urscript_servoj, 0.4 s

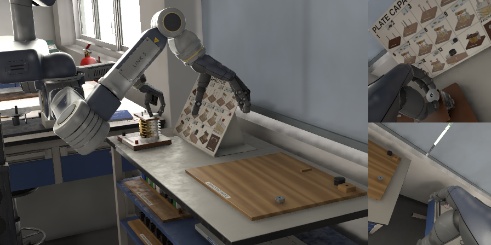R joints 90 91 -48 93 82 -97 14, 401 -491 360, 0 0 -100, 97 -26 0, 96, tips 15 -12 123, 21 106 124, 4 106 125, -13 107 122, -28 104 102. L joints 70 80 -82 68 75 -57 5, 578 488 135, 0 0 -100, -99 -12 0, 20, tips 16 -29 124, 24 -65 125, 6 -64 125, -10 -43 55, -22 -41 51. Torso joints 616. Base. Camera -169 -1663 651, 37 90 -24, 92 -39 -5
servoj([1.5751, 1.5840, -0.8329, 1.6156, 1.4297, -1.6846, 0.2416]) # right
rq_move(0) # right
set_thumb([0.015, -0.012, 0.123]) # right
set_index([0.021, 0.106, 0.124]) # right
set_middle([0.004, 0.106, 0.125]) # right
set_ring([-0.013, 0.107, 0.122]) # right
set_little([-0.028, 0.104, 0.102]) # right
servoj([1.2217, 1.3941, -1.4343, 1.1923, 1.3012, -0.9866, 0.0913]) # left
rq_move(202) # left
set_thumb([0.016, -0.029, 0.124]) # left
set_index([0.024, -0.065, 0.125]) # left
set_middle([0.006, -0.064, 0.125]) # left
set_ring([-0.010, -0.043, 0.055]) # left
set_little([-0.022, -0.041, 0.051]) # left
set_torso([0.616])
set_base([0.000, 0.000, 0.0000])

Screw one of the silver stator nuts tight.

servoj([1.5754, 1.5821, -0.8342, 1.6165, 1.4284, -1.6834, 0.2412]) # right
servoj([1.1761, 1.3434, -1.3910, 1.2842, 0.9314, -1.1371, 0.6396]) # left
rq_move(171) # left
set_thumb([0.015, -0.022, 0.123]) # left
set_index([0.024, -0.071, 0.125]) # left
set_middle([0.006, -0.070, 0.125]) # left
set_ring([-0.010, -0.042, 0.057]) # left
set_little([-0.022, -0.040, 0.052]) # left
set_base([0.000, 0.000, 0.0003])
